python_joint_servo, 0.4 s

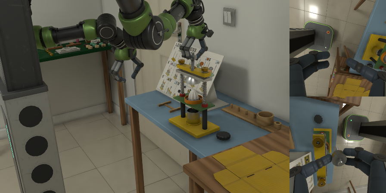R joints -32 26 78 -10 -79 -159, 557 75 335, -22 -4 -98, -96 -19 22, 22, tips 0 -20 129, 12 20 130, -12 19 130. L joints -27 -34 130 -24 -64 -141, 303 156 282, 0 0 -100, 99 13 0, 34, tips 0 27 130, 12 -25 131, -12 -25 131. Torso joints 837. Base. Camera -228 -1056 732, 41 83 -37, 88 -47 -7
right.servo_j([-0.567, 0.459, 1.366, -0.169, -1.378, -2.781])
right.gripper.move(0.022)
right.move_thumb(0.000, -0.020, 0.129)
right.move_index(0.012, 0.020, 0.130)
right.move_middle(-0.012, 0.019, 0.130)
left.servo_j([-0.468, -0.586, 2.267, -0.420, -1.110, -2.468])
left.gripper.move(0.034)
left.move_thumb(0.000, 0.027, 0.130)
left.move_index(0.012, -0.025, 0.131)
left.move_middle(-0.012, -0.025, 0.131)
torso.move(0.837)
base.move(0.000, 0.000, 0.000)

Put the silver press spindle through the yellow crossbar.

right.servo_j([-0.618, 0.652, 1.084, -0.171, -1.265, -2.772])
right.gripper.move(0.007)
right.move_thumb(0.000, -0.012, 0.126)
right.move_index(0.012, 0.014, 0.128)
right.move_middle(-0.012, 0.013, 0.128)
left.servo_j([-0.471, -0.586, 2.268, -0.422, -1.111, -2.465])
left.move_thumb(0.000, 0.026, 0.130)
left.move_index(0.012, -0.025, 0.130)
